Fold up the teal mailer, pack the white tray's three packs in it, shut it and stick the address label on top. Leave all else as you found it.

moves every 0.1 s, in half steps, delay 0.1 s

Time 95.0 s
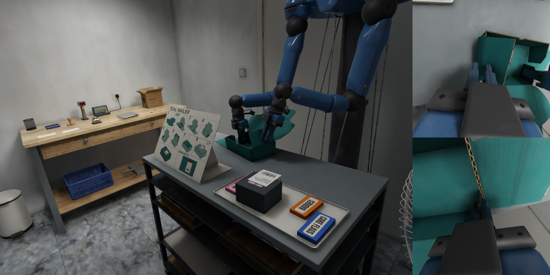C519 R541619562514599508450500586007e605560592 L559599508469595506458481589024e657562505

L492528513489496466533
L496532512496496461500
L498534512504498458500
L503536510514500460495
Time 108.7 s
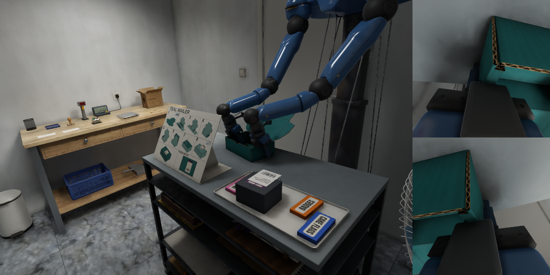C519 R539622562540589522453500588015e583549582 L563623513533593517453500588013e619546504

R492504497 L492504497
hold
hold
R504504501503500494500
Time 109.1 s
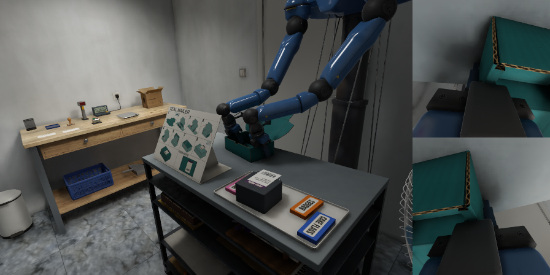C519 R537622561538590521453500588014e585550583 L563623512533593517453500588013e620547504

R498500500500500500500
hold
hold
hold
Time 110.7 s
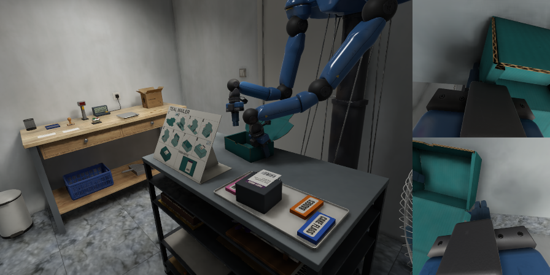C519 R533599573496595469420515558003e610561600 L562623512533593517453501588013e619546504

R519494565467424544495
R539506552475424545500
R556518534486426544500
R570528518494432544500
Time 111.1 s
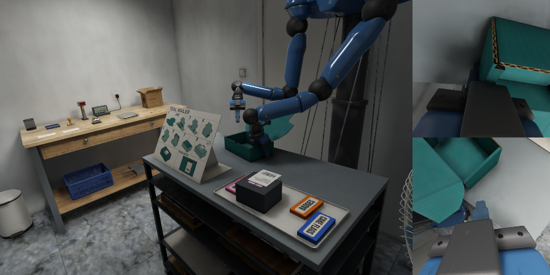C519 R539598587491582444400491503000e620563604 L562623512533593517453501588013e619546504

R562522493497450534500
R536506463498476516500
R505486448499492504500
R481466447500498500500
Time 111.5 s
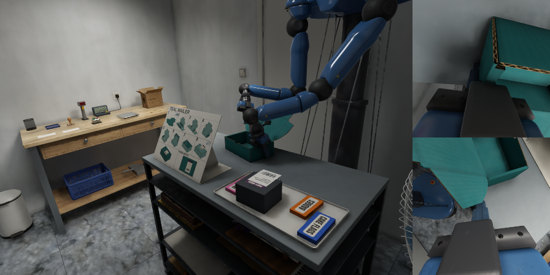C519 R550600584492579439408471474000e632563602 L562623512533593517454500589013e619546504

R472458443501502504500
R477460438507502509500
R493466436517500510500
R511474441529498510500
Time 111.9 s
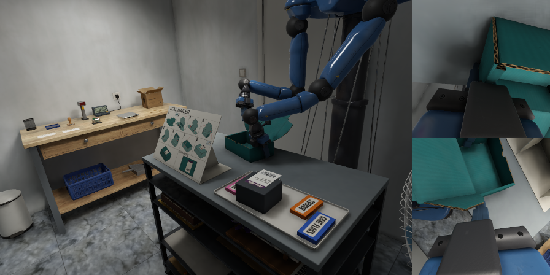C519 R546592572487581443409467473000e631563603 L562623512532593517453500588013e619546504

R529490450533496507500
R544514464534494501500
R550532477531494496500
R552542487527494494500
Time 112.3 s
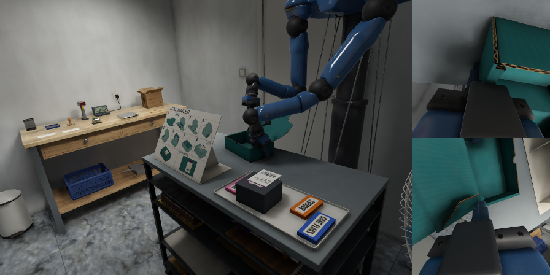C519 R554592562486593466412472462000e633563605 L562623512532593517454500589013e619546504

R547550495521496493500
R540554502513498494500
R531548507507498495500
R523538507505500497500
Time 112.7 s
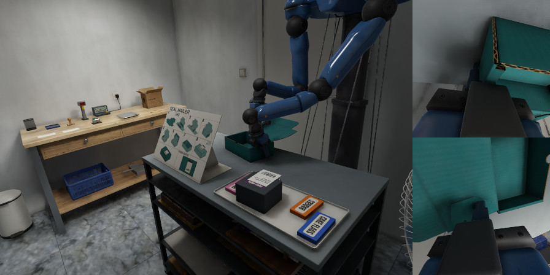C519 R564602562490597479412482456000e638562609 L562623512533593516454501589013e619546504

R514524504502500498500
hold
R500504500
hold
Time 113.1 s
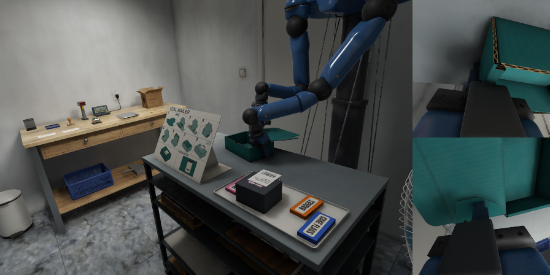C519 R566606563491598480412483456000e641562610 L562623512533593516454501589013e619546504

hold
hold
R483488493496500497500
R466474487494500499500
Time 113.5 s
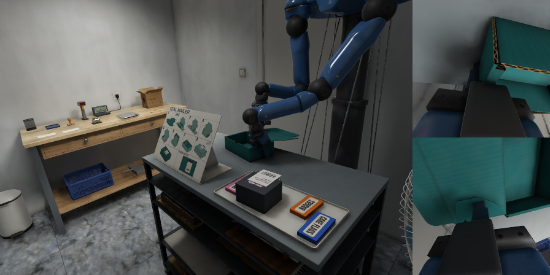C519 R566606563492598480412483456000e642562610 L562623512533593516454501589013e619546504

R447460478490502499500
R435454474486502496520 L504508501503500496517
R426460481485500492500
R423474491484498488540 L504506501502500498500
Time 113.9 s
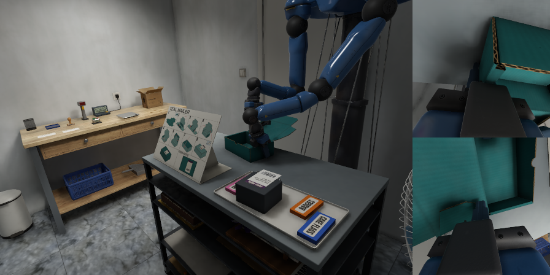C519 R554597558494596471411482458000e631563605 L562623512532593517453500589013e619546504

R423492503482498481540 L500490498501500506500
R426506510483496475540 L498468498500498514507
R438516509488494474540 L495440495497496524500
R453524503490492474540 L493424493495498532500
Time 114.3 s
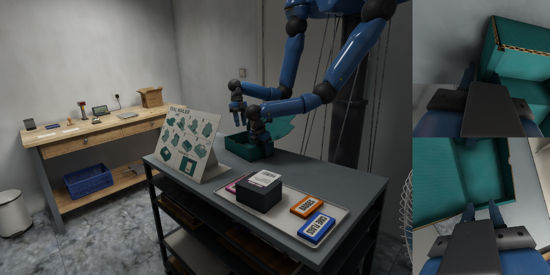C519 R537596559510591460410491458042e611562599 L561618512524596517453497588031e625550504

R466524499489492478533 L497422490499504538500
R476522499492494483500 L502428486500510544503
R486514500497498490500 L511438481504524553500
L522446477509542564500
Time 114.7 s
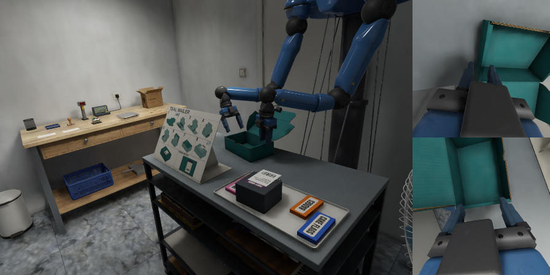C519 R530602559527585455412503453082e594557598 L561602510494599515461483590034e640557504

R502500500500500500500 L530450474510550570500
L536452475510554570504
L539454481508558572500
L542454488508560574500
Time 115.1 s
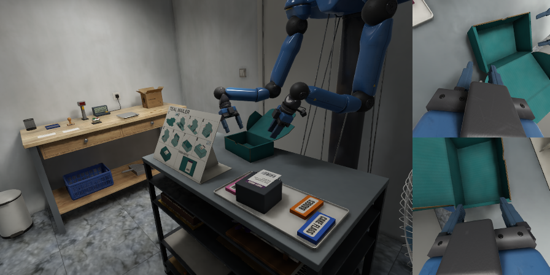C519 R530602559527585454412503453082e593556598 L567592504455583534511468594038e666563504

L545458498508558572500
L547464509504558569500
L552470520500556567500
L556478530499554563503
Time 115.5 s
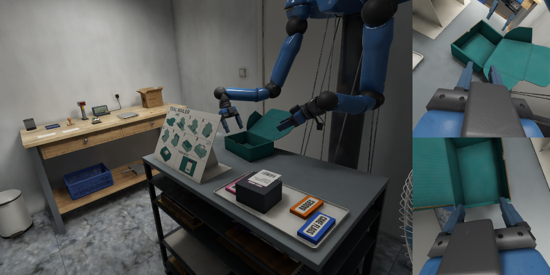C519 R530602559527585454412503453082e593556598 L578583505440552561564485575038e680563510

L560486543497554560500
L565492554493556560500
R500500500 L570496561491556561500
L572498563491558563500
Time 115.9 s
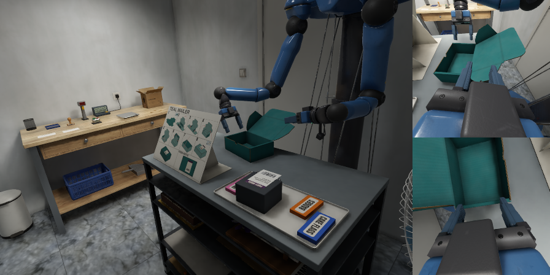C519 R530602559527585455412503453082e593556598 L592580515452529583588524542041e683562513

L569500567491556561500
L565502568490550557500
L540502556492530541500
L508500542495506518500
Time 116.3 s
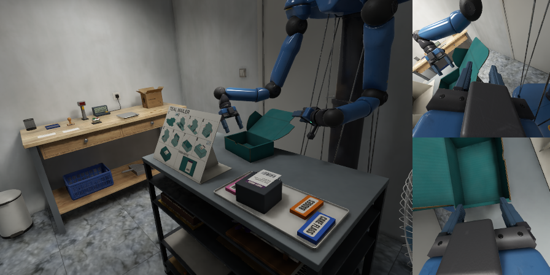C519 R530602559527585455412503453082e593556598 L606581529477519595577563506041e687561514

L496500526
L497500508500498500500
hold
hold
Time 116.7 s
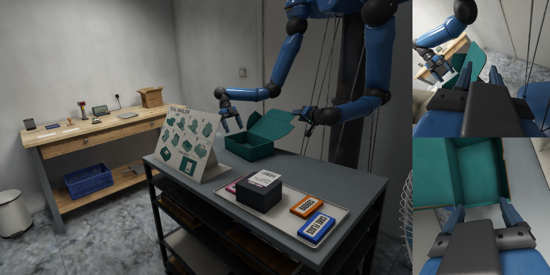C519 R530602559527585455412503453082e593556598 L606580534476519595575566506041e690561515

L500500500
hold
hold
R502500500 L504498503
hold
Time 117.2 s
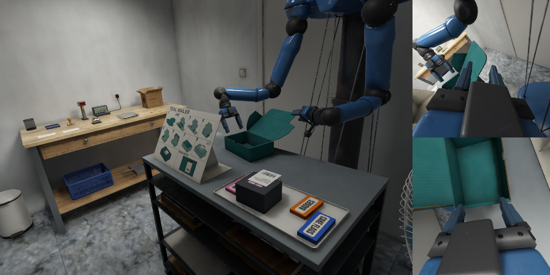C519 R530602559527585455412503453082e593556598 L606581534476519595575566506041e690561515

hold
R500502500 L500500502500498500494
R500518500500500502500 L503508508500496500500
R502534502497502504500 L503516519500494500481
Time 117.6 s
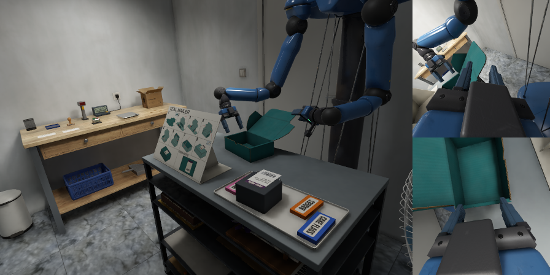C519 R530602559527585455412503453082e593556598 L606580534475519595575566506041e691561515

R502538502 L495514532500492500500
R502532500 L485506536501490494489
R502528500 L475492523511486465500
L465482501522482432500
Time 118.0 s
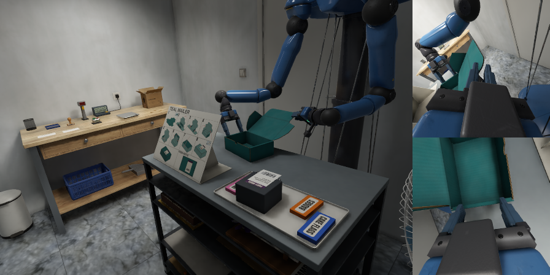C519 R530607559525584452411500454081e594556598 L605583540470519594575565511011e696559514

L461482490529480411500
L462486486532478402500
R502526500504500499500 L458492486533478398500
L456498486535478396500
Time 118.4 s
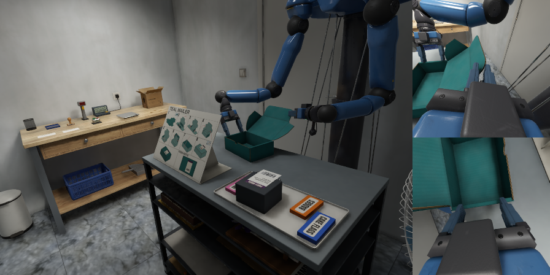C519 R530607559525584452411500454081e594556598 L600579539469519593595508531014e692561513

L458506486535478398500
L460512484533478398500
L464518485533480396500
L469522488535480398500
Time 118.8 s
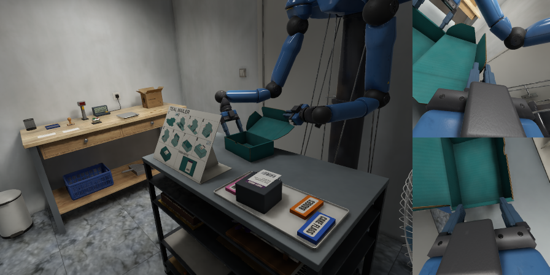C519 R530607559525584452411500454081e594557598 L592579536468519593565433536014e685562510

L475528490535480398500
L479530493533480400500
L484532496532480406510
L492530497526484421503
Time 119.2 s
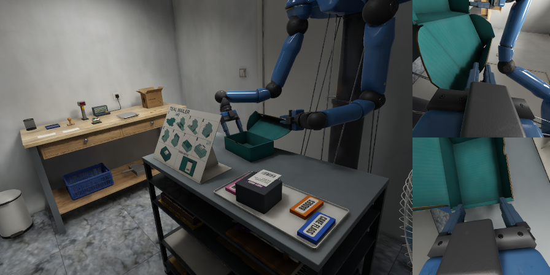C519 R530607559525584452412500453081e594557598 L587585533468519593494402518014e679563508

L499508496504498486500
L503484494480510556505
L505476491470516585500
L510476487469518588500
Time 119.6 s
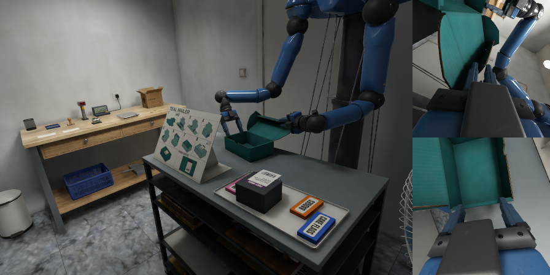C519 R530607559525584452412500453082e594556598 L587586532468519593484402514018e679563508

L516476484469520590500
L524478477466520592489
L528488460465518586500
L526502443465514576481
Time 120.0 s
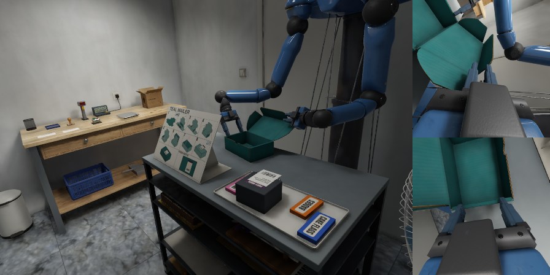C519 R530607559525584452412500453082e594556598 L592581529468519593552422534019e682563510

L510522431457508573500
L494538426450504570500
L488536440456502556500
L488528456468500540500
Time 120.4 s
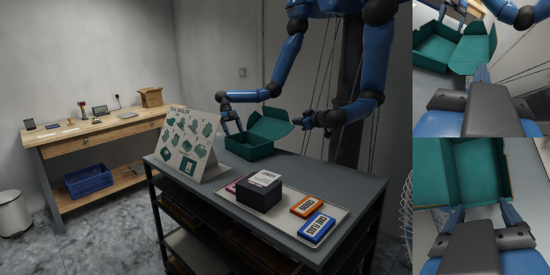C519 R530607559525584452411500453082e594556598 L596584514461529587586477546000e681562512

L489516476483500520500
hold
hold
hold
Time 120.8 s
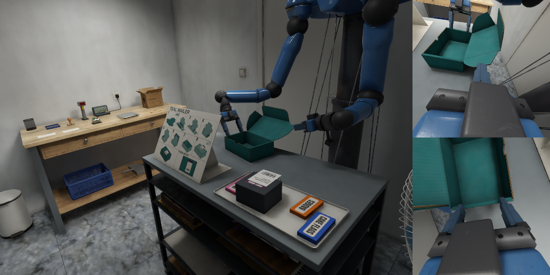C519 R530607559525584452411500453082e594556598 L595588508455534583588500548000e681562513

hold
hold
L492502499
L488504498
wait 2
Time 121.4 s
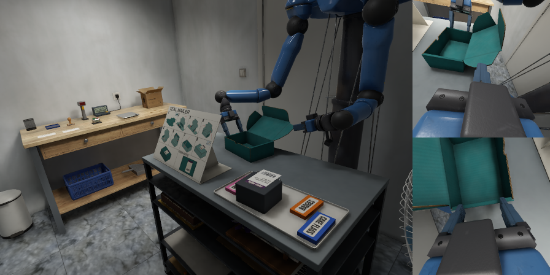C519 R530607559525584452411500454082e594556598 L595588508455534583588500548000e680563512

hold
L497522495492498497500
L497548492485498494500
L488568502479496491500
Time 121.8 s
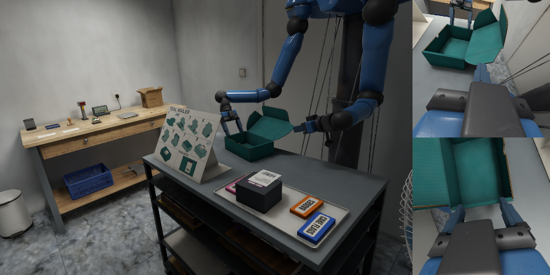C519 R530607559525584452411500454082e594556598 L595592507455538581588501548000e680562512

L475572517475494488500
L466542527479496491500
L455500532485498494500
L449470519489498494500
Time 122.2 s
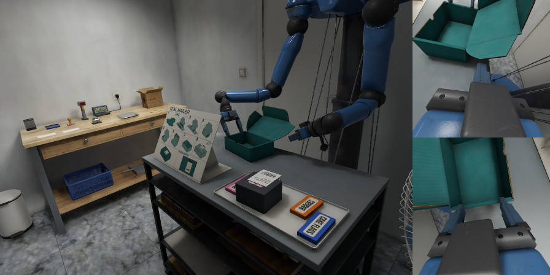C519 R530607559525584452411500454082e594556598 L590602512456553573586503550000e682562512

L447454504489498494500
L444450508487498492500
L445454518487500492500
L450464535487500494500
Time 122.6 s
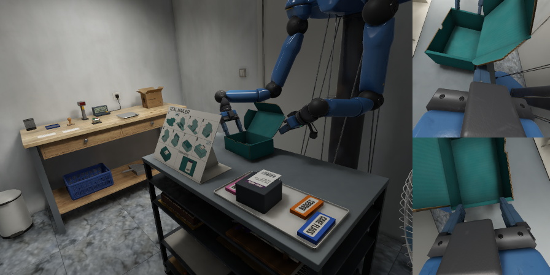C519 R530607560525584453411500454082e593556599 L579592515458562566586503551000e677563507

L462478551487500494500
L482502558491500493500
L496522558493502493500
L506540553495504493500
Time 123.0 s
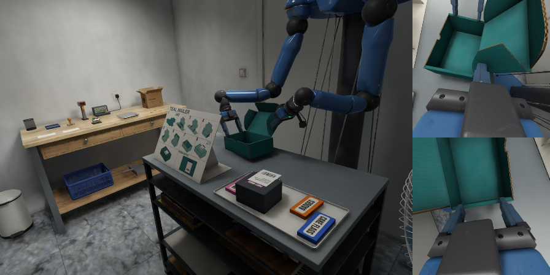C519 R529607560525585453411500454082e593556599 L573590526462570560586504551000e672563505

L513548548497504495500
L517556539499502496500
L516558527499500496500
L514548518496500497500
